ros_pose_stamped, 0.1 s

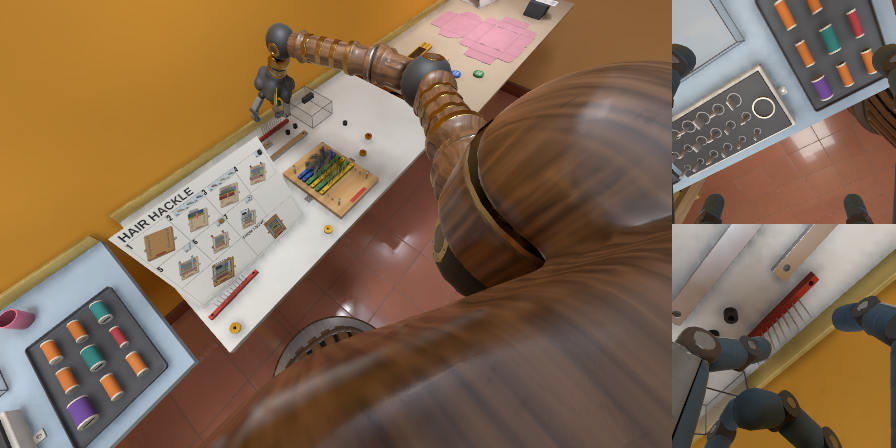R 920 -308 139, 39 13 -91, 88 26 41, 0, tips 0 -30 179, 70 0 179, 0 -26 114, -70 0 179. L 413 621 336, 0 0 -100, 50 -87 0, 195, tips 0 110 179, 110 0 179, 0 -110 179, -110 0 179. Base. Camera 90 -35 766, 40 -27 -88, -56 -83 0
right_pose: {position: {x: 0.9201, y: -0.3084, z: 0.1393}, orientation: {x: 0.586, y: 0.784, z: 0.170, w: 0.119}}
right_gripper: {position: 0.0000}
right_thumb: {thumb_x: 0.0000, thumb_y: -0.0298, thumb_z: 0.1785}
right_index: {index_x: 0.0701, index_y: 0.0001, index_z: 0.1790}
right_middle: {middle_x: 0.0000, middle_y: -0.0259, middle_z: 0.1135}
right_ring: {ring_x: -0.0696, ring_y: -0.0003, ring_z: 0.1788}
left_pose: {position: {x: 0.4134, y: 0.6213, z: 0.3356}, orientation: {x: 0.966, y: 0.258, z: 0.000, w: 0.001}}
left_gripper: {position: 0.1954}
left_thumb: {thumb_x: 0.0000, thumb_y: 0.1097, thumb_z: 0.1788}
left_index: {index_x: 0.1098, index_y: 0.0000, index_z: 0.1788}
left_middle: {middle_x: 0.0000, middle_y: -0.1098, middle_z: 0.1788}
left_ring: {ring_x: -0.1098, ring_y: 0.0000, ring_z: 0.1788}
base: {forward: 0.0000, left: 0.0000, turn_left: 0.000}

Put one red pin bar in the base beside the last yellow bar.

right_pose: {position: {x: 0.9520, y: -0.3037, z: 0.1133}, orientation: {x: 0.586, y: 0.782, z: 0.169, w: 0.126}}
right_index: {index_x: 0.0701, index_y: 0.0001, index_z: 0.1789}
right_middle: {middle_x: 0.0000, middle_y: -0.0260, middle_z: 0.1133}
right_ring: {ring_x: -0.0697, ring_y: -0.0003, ring_z: 0.1787}
left_pose: {position: {x: 0.4137, y: 0.6216, z: 0.3354}, orientation: {x: 0.966, y: 0.258, z: 0.000, w: 0.002}}
base: {forward: 0.0000, left: -0.0002, turn_left: 0.000}
